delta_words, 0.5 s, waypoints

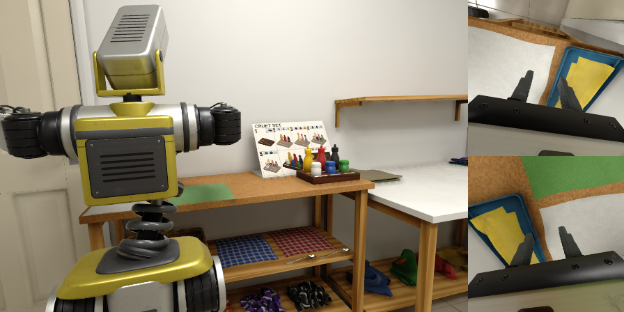R -336 198 1083, -13 99 7, 23 9 -97, 46. L -527 198 1037, 8 99 12, -24 -10 97, 46. Base. Camera 301, -1 15 99, 100 4 0

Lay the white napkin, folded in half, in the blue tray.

R right 15 down 44 near 83 tipnear 5 tipright 1 L right 14 down 44 near 82 tipnear 6 tipright 1 B500500500
